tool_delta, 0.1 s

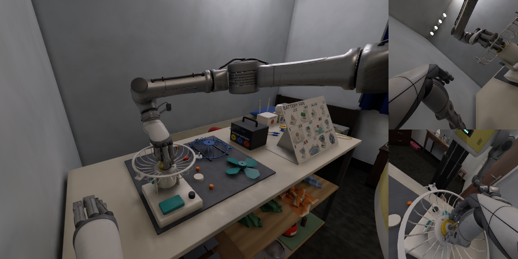R -106 346 529, 0 100 0, 51 0 -86, 31, tips 15 27 134, 25 75 135, 7 75 135, -11 43 71. L -215 350 262, -60 59 55, 24 78 -58, 104, tips 9 10 133, 25 -112 135, 7 -113 135, -11 -113 131. Base. Camera 507, 0 39 92, 100 1 0

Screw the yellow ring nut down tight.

R500501513500500500501t500500500i500500500m500500500r500500500 L500500499500500500500m500500500 B500500500
